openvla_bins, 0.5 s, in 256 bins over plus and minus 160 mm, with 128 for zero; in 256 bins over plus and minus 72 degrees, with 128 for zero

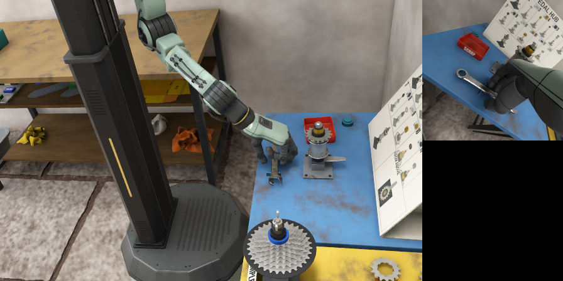R 179 50 1244, 14 77 63, 98 -3 -18, 35, tips 20 29 149, 30 83 150, 8 83 149, -13 48 80. Base. Camera 1679, -14 -77 -62

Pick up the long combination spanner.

128 128 128 128 128 128 49 128 134 127 128 123 128 128 123 128 128 128 128 128 128 128
